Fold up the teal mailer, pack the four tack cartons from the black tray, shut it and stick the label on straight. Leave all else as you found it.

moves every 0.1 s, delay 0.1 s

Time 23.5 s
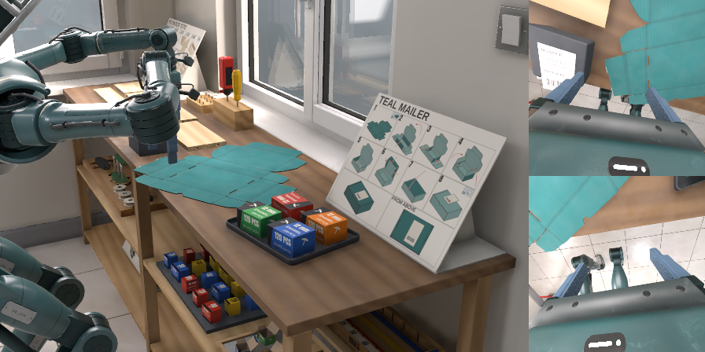C520 R442618634500600499551499414110e450575560 L435619726499600501550501414110e364574749

hold
R500498500 L500498500
R500493500e500493500 L500494500e500493500
R500487500e500486500 L500487500e500487500
R500482500e500482500 L500481500e500482500
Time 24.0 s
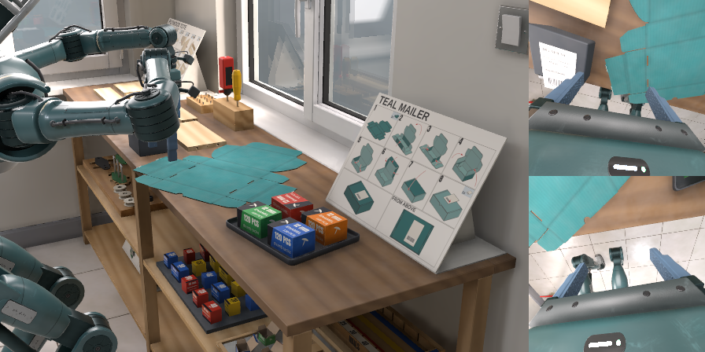C520 R442615634500600499551499414110e450572560 L435616726499600501550501414110e365571749

R500477500e500480500 L500477500e500479500
R500474500e500477501 L500474500e500477500
R500476500e500477500 L500475500e500477500
R500479500e500478500 L500479500e500478500
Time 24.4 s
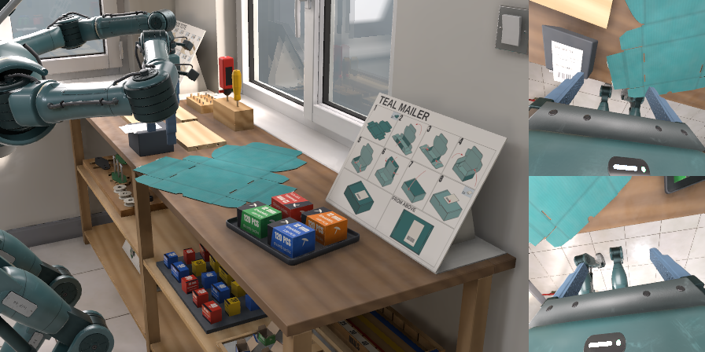C520 R442604634501600499551499414110e450562560 L434605726499600501550501414110e365561749

R500479500e500479500 L500479500e500478500
R500479500e500479500 L500479500e500479500
R500480500e500479500 L500479500e500479500
R500479500e500479500 L500479500e500479500
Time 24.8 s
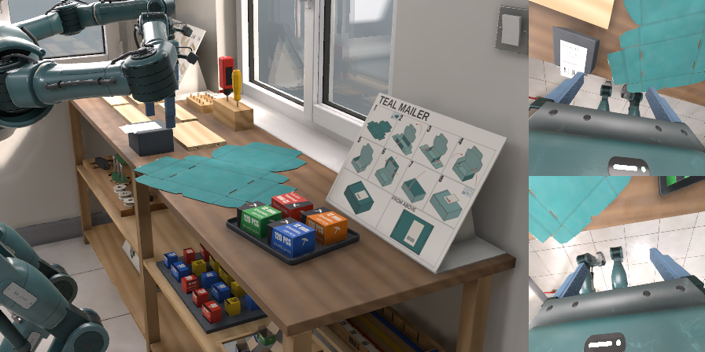C520 R442595634500600499551499414110e450552560 L434595726499600501550501414110e365551749

R500480500e500479500 L500480500e500480500
R500480500e500480500 L500480500e500480500
R500480500e500480500 L500480500e500480500
R500480500e500480500 L500480500e500479500
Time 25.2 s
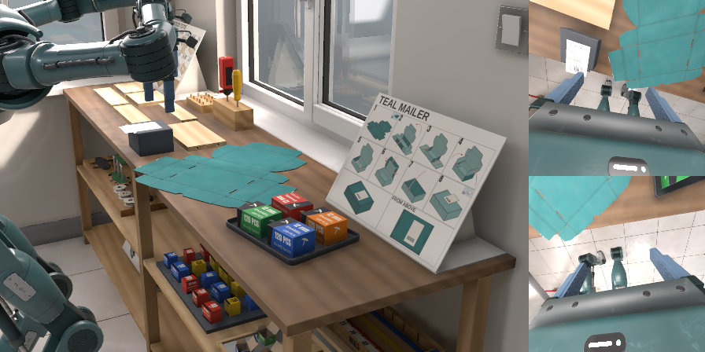C520 R442585634500600499551499414110e450543560 L434585726499600501550501414110e365542749

R500481500e500480500 L500481500e500480500
R500485500e500482500 L500485500e500482501
R500492500e500488500 L500492500e499488501
hold
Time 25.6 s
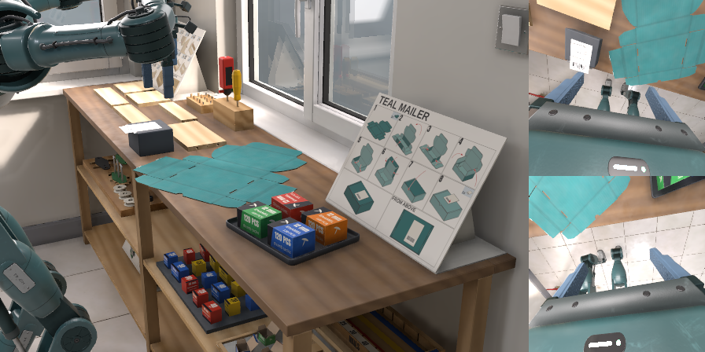C520 R442579634500600499551499414110e450535560 L434580726500600501550501414110e364534749

R500499500
hold
R500499500
hold
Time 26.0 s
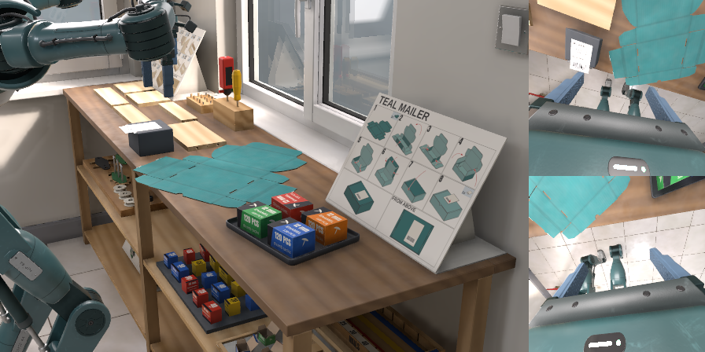C520 R442579634500600499551499414110e450535560 L434580726499600501550501414110e364535749

B500499501
B501496506
B502490513
B504484521
B505479527
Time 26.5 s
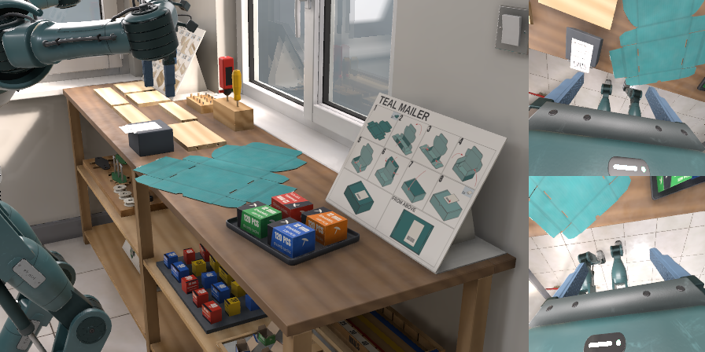C520 R445579635500600499554499416110e455535562 L433580726499600501554501416110e363534747

B506474533
B507471538
B508468542
B508466544
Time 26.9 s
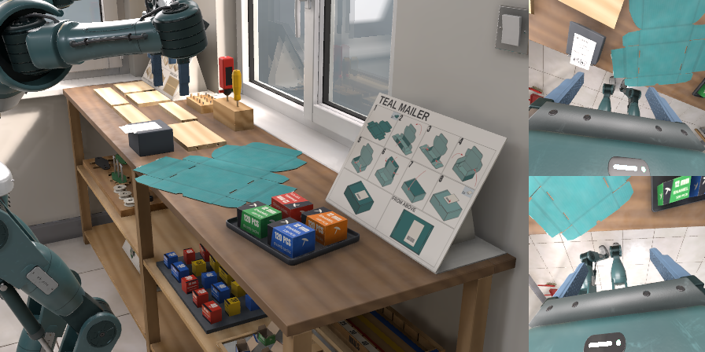C520 R453579638501600499563499422110e472535566 L431580727499600500563501422110e358534740

B508466545
B508467545
L500500501 B508468543
B508470540
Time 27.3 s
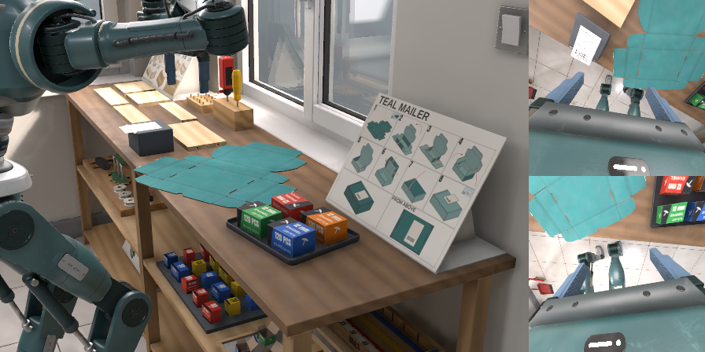C520 R461579642501600499572499431110e490535574 L428580728499600500572501431110e354534731

B507473535
B505477530
B504482524
B503488517
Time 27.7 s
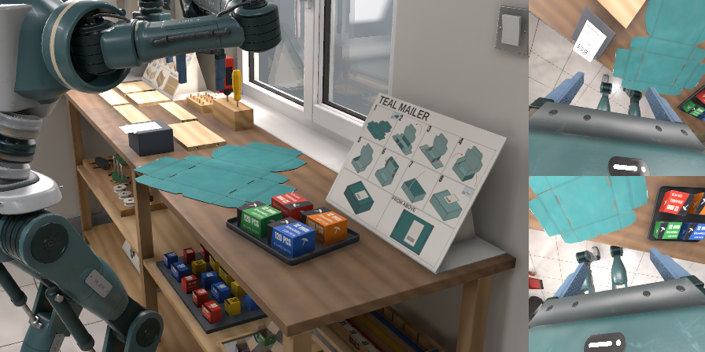C520 R467579647501600499579499439110e503535582 L426580729499600500579501438110e352534724

B502493509
hold
hold
hold
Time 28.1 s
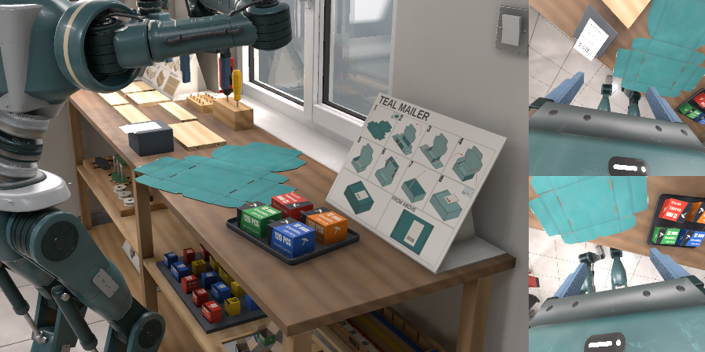C520 R469579648501600500580499441110e505535583 L426580729499600500580501440110e352534723

hold
hold
L501506490499500497460
L503513479499500494460
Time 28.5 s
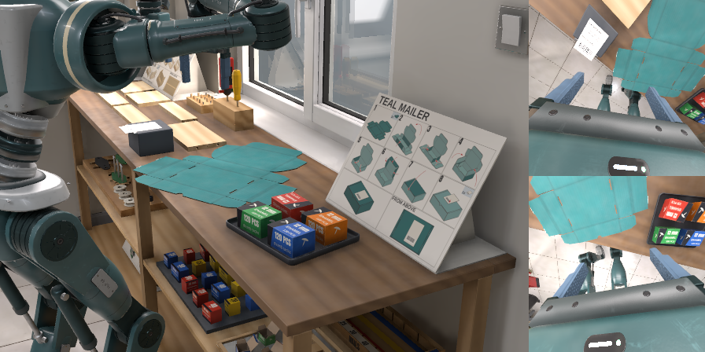C520 R469579648501600500580499441110e504535583 L426581727501600500580499440110e351535724

L504519470499499491460
L506522464498499489460
L506524460497500488460
L506525459497500488460
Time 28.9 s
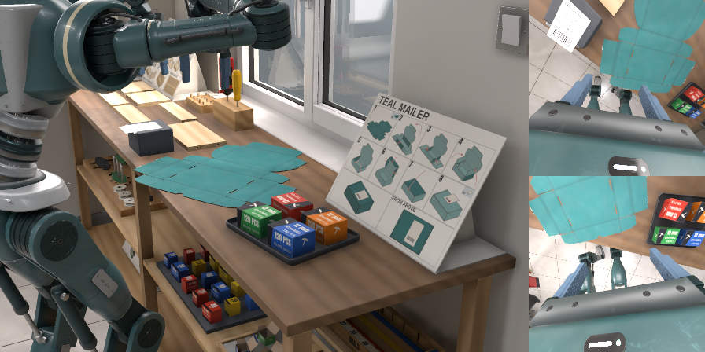C520 R468579648501600500580499441110e505535583 L428591712517599497579485441073e345542725

L506526460497499489460
L505527461497499489460e493516500
L505529463498500490460
L505531464498500492460
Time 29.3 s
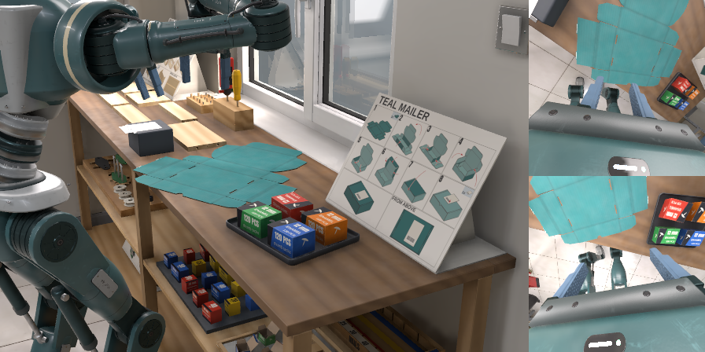C520 R468579648501600500580499441110e505536583 L430603695532594494576470443037e342550725

L505534466498500493463
L504537470499500495500
L504538474500500497500
L504539477
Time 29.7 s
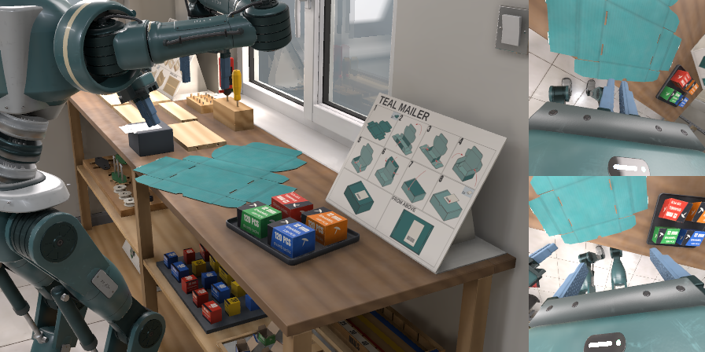C520 R468579648501600500580499441110e505536583 L431622680540591492574463443000e345562723

L502535482
L501528486
L501519490e505509496
L501511494499500500500
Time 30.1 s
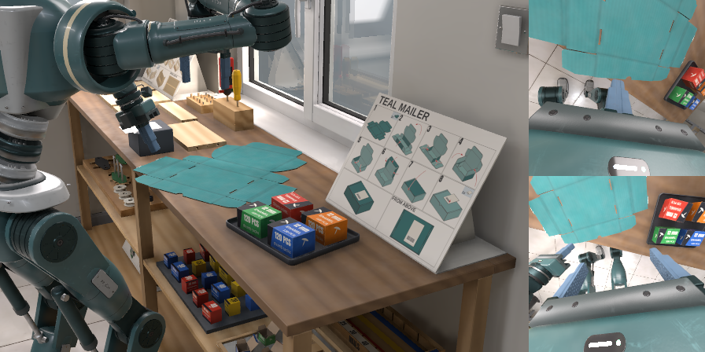C520 R468579648501600499580499441110e505536583 L432632675540591493574463443000e349570720

L501505498
hold
hold
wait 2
R497501500500501502500
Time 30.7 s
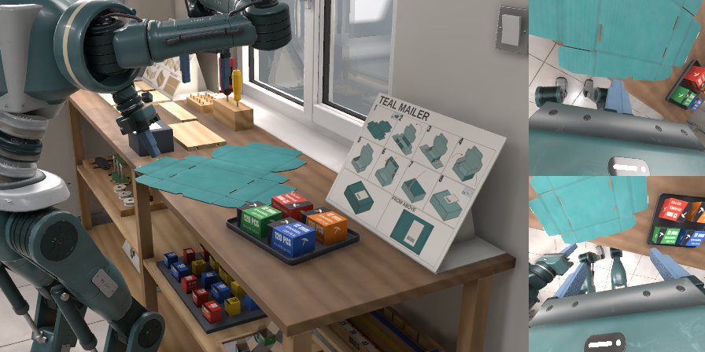C520 R468579648501600500580499441110e505535583 L432633674540591492574463444000e349570720

R492503501499503504500
R487505502498506507500
R481507503497508511500e500501504
R477508503496511514500e500500503
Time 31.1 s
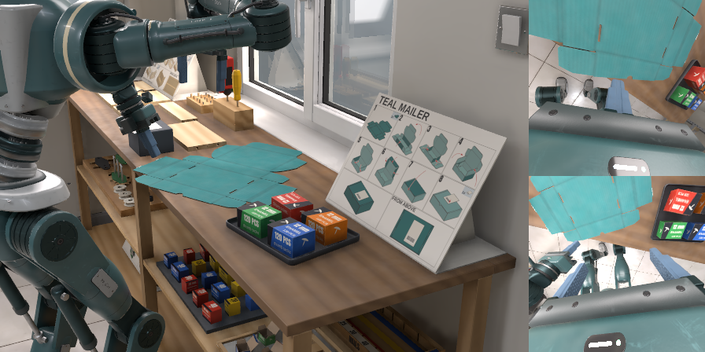C520 R464581649492600498576505435110e505536585 L432633674540591492574463444000e349570720

R472507503495514516500e500502504
R467506504493516519500e500506506
R463504507491520521500e500506507
R461502509488524523500e499506509
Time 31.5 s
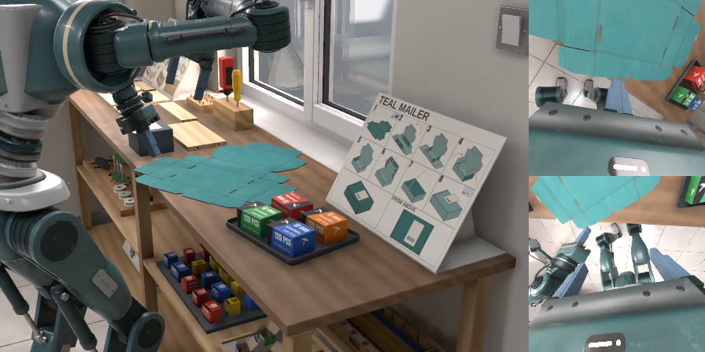C520 R449584652461592495552517416110e504538587 L432633674540591492574463444000e349570720

R460499512484527525500e499505509
R460495516481530526500e499506509
R463492522477533526500e498509512
R467491528472535527500e498511512 Le501499500
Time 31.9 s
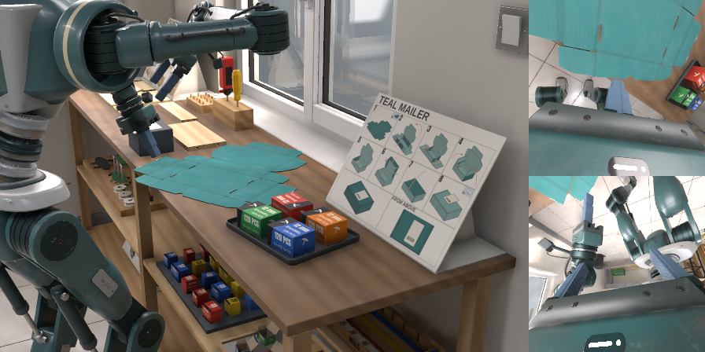C520 R433583658430572497511506401110e504541592 L432633674540591492574463444000e349570720

R473492534468538528500e498511511 Le501500500
R481495541464540529500e498511511
R491500548459542529500e497511512 L500499500
R500509553455543529500e496514513
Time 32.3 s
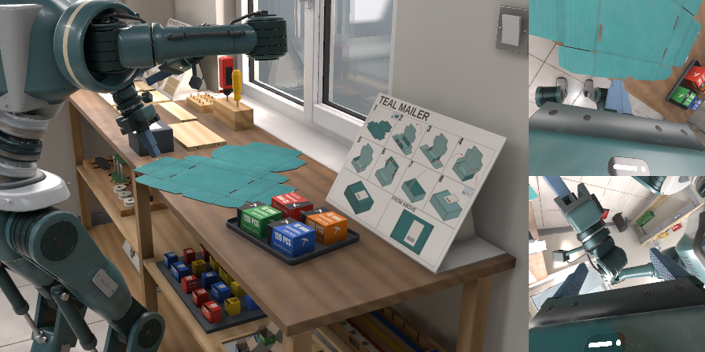C520 R423580675409538518464451421110e503546598 L432633674540591492574463444000e349570720

R511520555453543529500e496514512
R522530555452545530500e496515510
R532536553453547529500e496513509
R539535548457547528500
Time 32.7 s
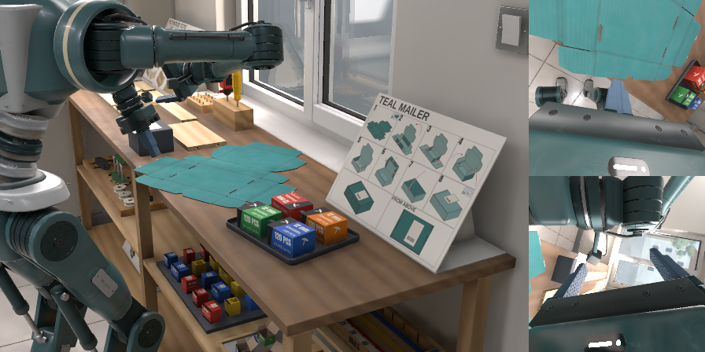C520 R432592702425524562479403513110e501552603 L432633674540591492574463444000e349570720

R543530541463545526500
R546524532469543524500
R546520523473542523500
R545520513475541522500
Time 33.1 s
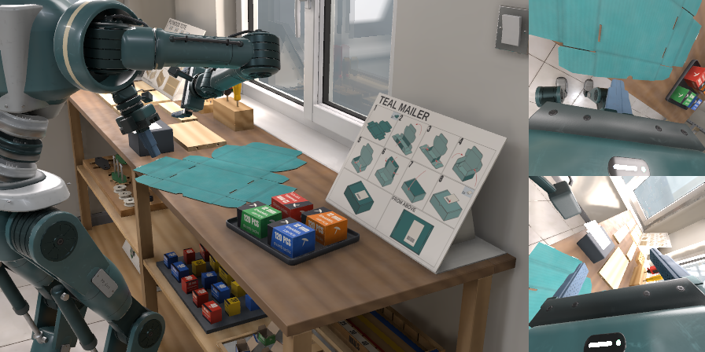C520 R452603716463539585541425552110e500556605 L432633674540591492574463444000e349570720

R543522504476540521500e499510498
R539524496477538521500
R534525488478536520500
R529526481478535518500
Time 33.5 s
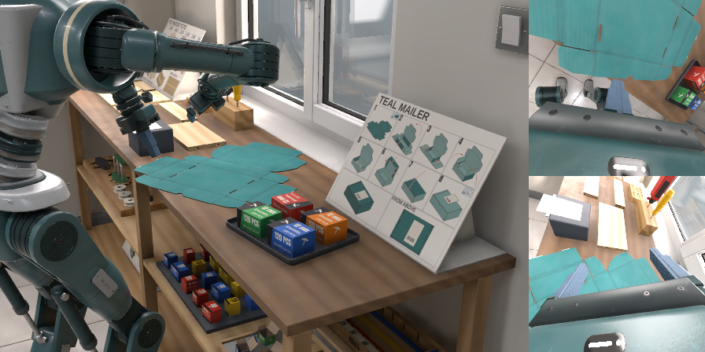C520 R468612716492558581583459538110e500560604 L432633674540591492574463444000e349570720

R523525476479533517500
R517523472480531515500
R513521469480529513500e498509499
R508517468481527512500e498509499
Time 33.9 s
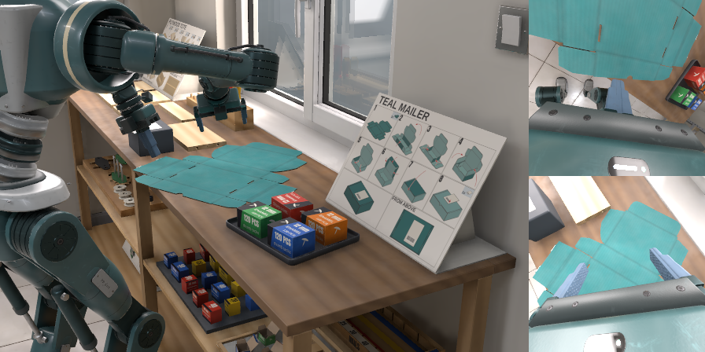C520 R477623704508581558600491499110e499563603 L432633674540591492574463444000e349570720

R505514468482524510500e498506500
R502511470484521509500e498505501
R500509472485519507500e499505499
R500506474486516505500e499504500
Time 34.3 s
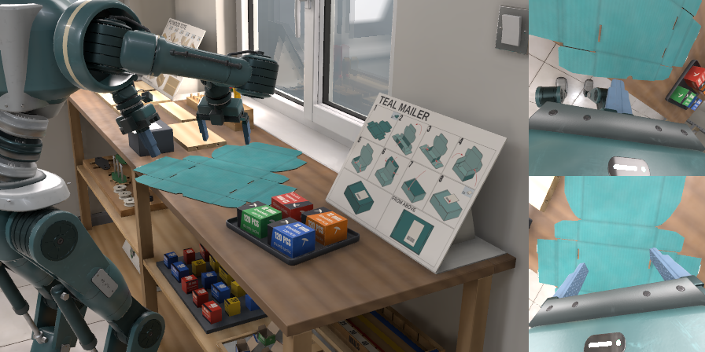C520 R478629689510595529592503461110e498566603 L432633674540591492574463444000e349570720

R499504478488514505500e499503500
R498503481490511504500e499503500
R498501485492508502500e499503500
R498500489494506501500
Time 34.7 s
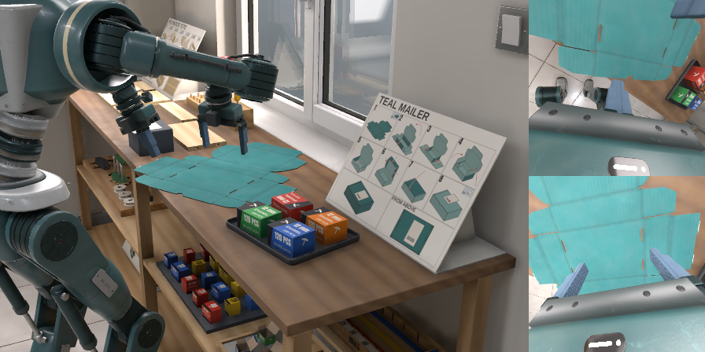C520 R477631680507599512583501445110e498568603 L432633674540591492574463444000e349570720

R499500493496504501500
hold
hold
hold
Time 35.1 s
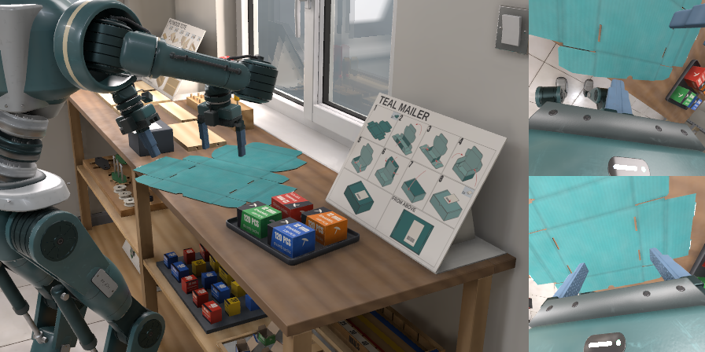C520 R477631678506599508581500442110e498568603 L432633674540591492574463444000e349570720

R501511503501500500500 L499502497501500498500
R502523507 L498505494501500497500
R503532511501501499500 L497507493501499497500
R504536513502501498500 L497508492502499496500
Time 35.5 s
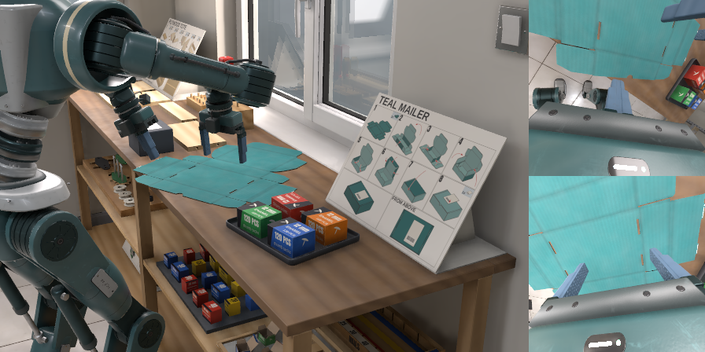C520 R478642682507599510581500441110e496572605 L431636672544590494572460443000e348573719

R503533510502501499500 L497509489502500495500
R502525507 L497510487502500494500
R501519504 L495512486502499494500
R500515502 L495513486503499494500
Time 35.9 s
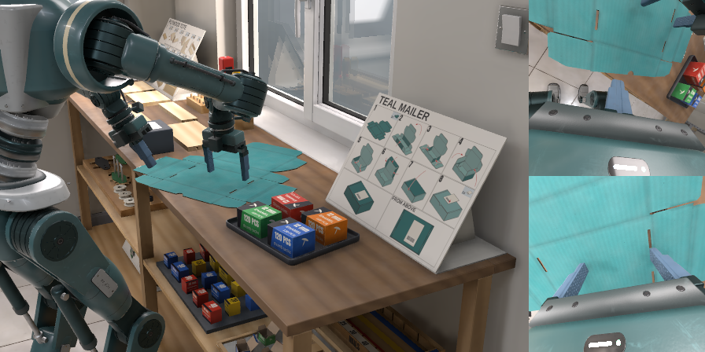C520 R479652685508599511580500440110e492577608 L429641666552585497569456443000e345580717

R500511501 L496512486503499493500
R500511499 L496512486502500493500
R495512494 L496512487502500494500
R489512489e501503496 L497511489502499495500e495515491
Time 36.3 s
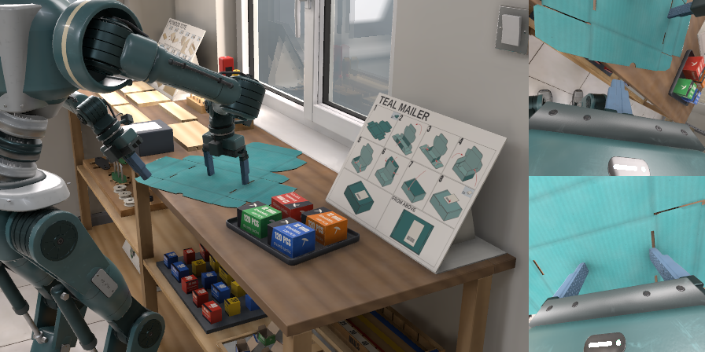C520 R478652685508599513580501440110e492578608 L427646660560580500565451441000e342588712

R483512484 L497510490502499495500e496512492
R480512481498500500500 L497509491502499495500
R481512481 L498507492502500496500
R482512481 L498505493501500497500
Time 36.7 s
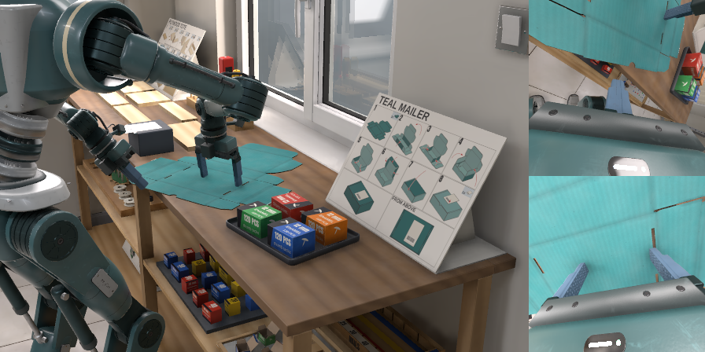C520 R472653680509599514580501440110e493578605 L426649656566575503562449440000e339594708

R485512483 L498504495501500498500
R489512487 L499504497
R494513491 L500503498500500499500
R498514494 L500502498
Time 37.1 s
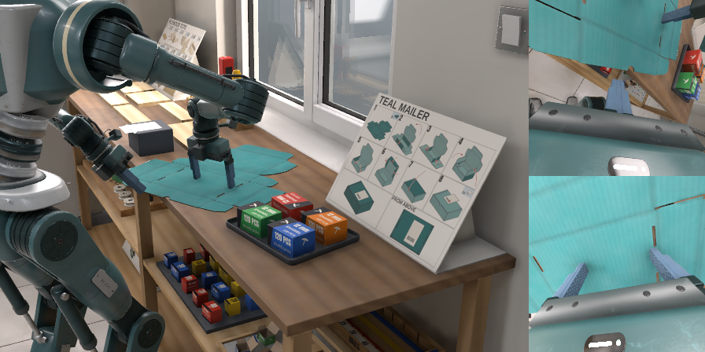C520 R469653678509599514580501440110e493579604 L425651655567574503561448440000e338596706

R498514495
hold
hold
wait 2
L501500502
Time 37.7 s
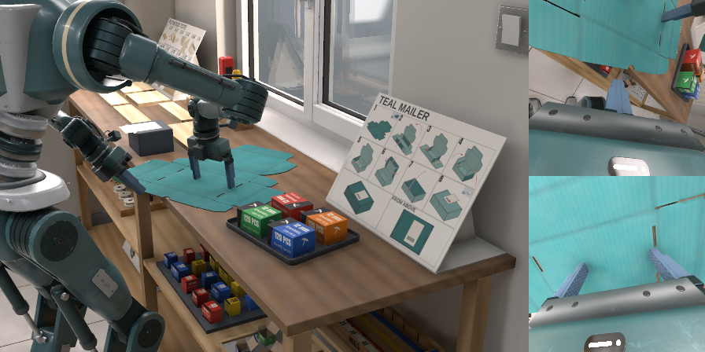C520 R469653678508599513580501440110e493579604 L425651654567574503560448440000e338596706

hold
hold
hold
R498516495 L502509505
R498517495 L503518509500501500500
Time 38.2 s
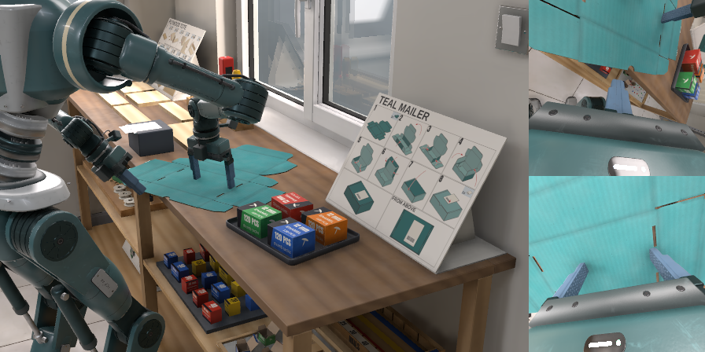C520 R469653678508599513580501440110e493579604 L425651655567574503560448440000e338596706

R498518495 L504521510
L504519511500501500500e501500500
L506512511e503497503
L508503511
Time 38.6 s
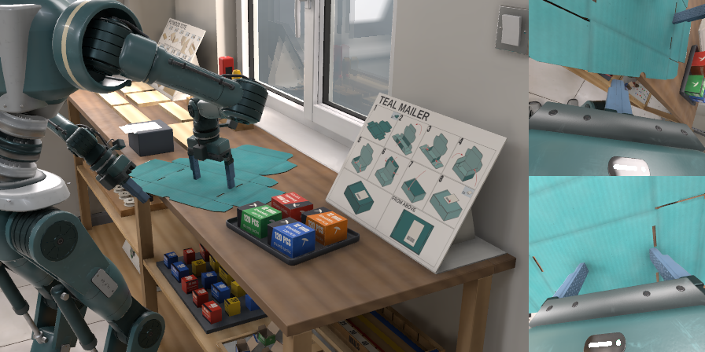C520 R469653679508599513580501440110e493579604 L427660660568573503559448439000e338596706

L506493508
L505486506
L505481507
L507479510
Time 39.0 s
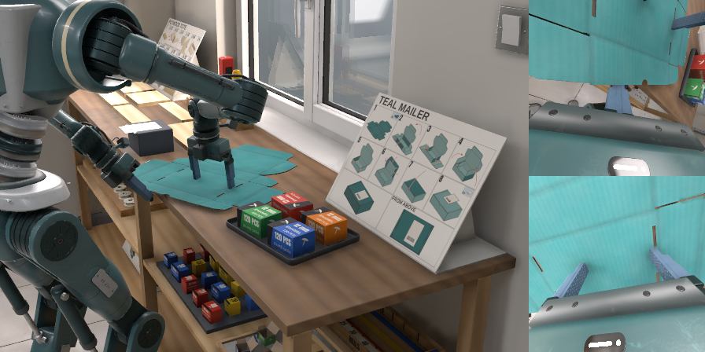C520 R469653679508599513580501440110e493579604 L429656661567574502560448439000e339593708

L510477514e505484512
L513477517e507481514
L515481521500500500500
L517486524498501501500
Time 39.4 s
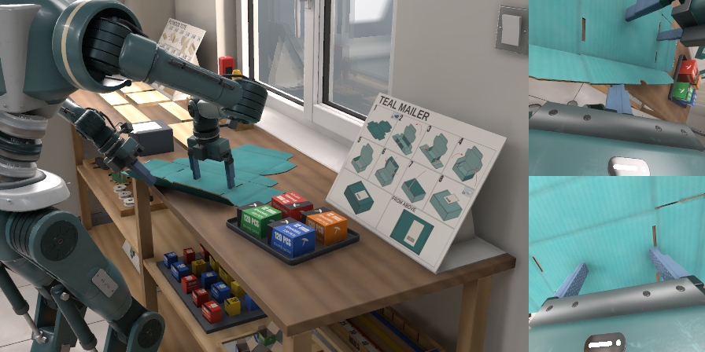C520 R469653679508599513580501440110e493579604 L433646667567574502560448439000e341586713

L519492526494502501500
L519497528491503502500
L516499526489504504500
L514500522488504505500e520463513
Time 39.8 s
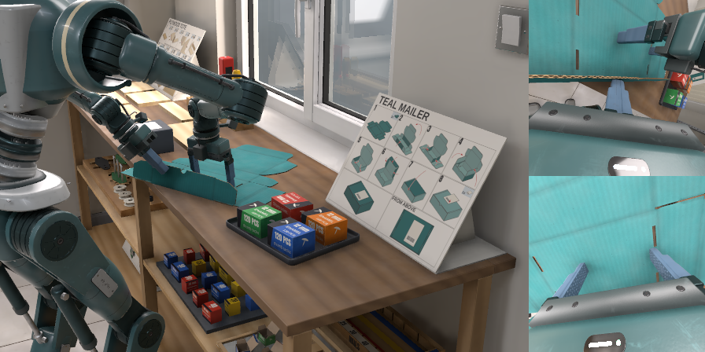C520 R469653679508599513580501440110e493579604 L440644676563577488559443443000e345575719

L514502520492503504500e521469509
L512507518496502502500e517483503
L511509516e512492500
L510510516501499500500e509498499
